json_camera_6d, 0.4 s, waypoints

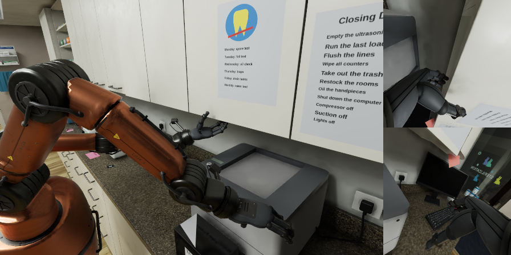R 167 227 466, 42 74 52, 85 -12 -51, 81, tips 13 -10 103, 18 89 104, 3 90 105, -11 90 102. L 89 -39 756, 52 -69 -51, -82 -24 -52, 70, tips 13 2 104, 18 -81 105, 3 -81 105, -10 -81 102. Camera 717, -4 -94 -33
{"right": {"position": [0.167, 0.227, 0.466], "rotation": [0.313, -0.659, 0.684, 0.852, -0.124, -0.509], "gripper": 0.081, "thumb": [0.013, -0.010, 0.103], "index": [0.018, 0.089, 0.104], "middle": [0.003, 0.090, 0.105], "ring": [-0.011, 0.090, 0.102]}, "left": {"position": [0.089, -0.039, 0.756], "rotation": [-0.230, -0.686, 0.690, -0.821, -0.245, -0.517], "gripper": 0.070, "thumb": [0.013, 0.002, 0.104], "index": [0.018, -0.081, 0.105], "middle": [0.003, -0.081, 0.105], "ring": [-0.010, -0.081, 0.102]}}

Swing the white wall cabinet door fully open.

{"right": {"position": [0.167, 0.227, 0.466], "rotation": [0.313, -0.659, 0.684, 0.852, -0.124, -0.509], "gripper": 0.081, "thumb": [0.013, -0.010, 0.103], "index": [0.018, 0.089, 0.104], "middle": [0.003, 0.090, 0.105], "ring": [-0.011, 0.090, 0.102]}, "left": {"position": [0.090, -0.053, 0.753], "rotation": [-0.229, -0.681, 0.696, -0.820, -0.251, -0.515], "gripper": 0.070, "thumb": [0.013, 0.002, 0.104], "index": [0.018, -0.081, 0.105], "middle": [0.003, -0.081, 0.105], "ring": [-0.010, -0.081, 0.102]}}
